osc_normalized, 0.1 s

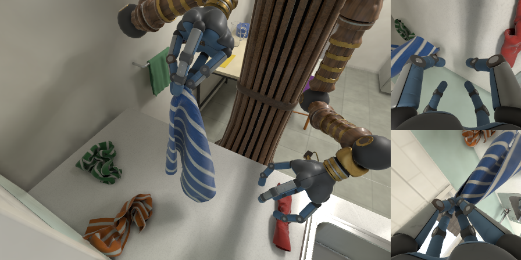R 678 13 1443, 81 11 -57, -24 96 -14, 0, tips 0 -10 181, 11 1 184, 0 9 183, -11 -2 181. L 596 283 1110, 46 -48 -75, -69 35 -64, 74, tips 0 46 179, 48 0 179, 0 -47 179, -47 0 179. Camera 936 250 1701, -53 -40 -75, -61 79 0

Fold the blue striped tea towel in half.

[0.002, 0.008, 0.012, 0.091, 0.011, -0.052, 1.00, 0.000, 0.000, 0.000, 0.000, 0.000, 0.000, 0.000, 0.000, 0.000, 0.000, 0.000, 0.000, -0.002, -0.008, 0.003, 0.011, -0.040, -0.026, 0.27, 0.000, -0.019, -0.006, -0.027, 0.000, -0.009, 0.000, 0.026, -0.009, 0.023, 0.000, -0.009]
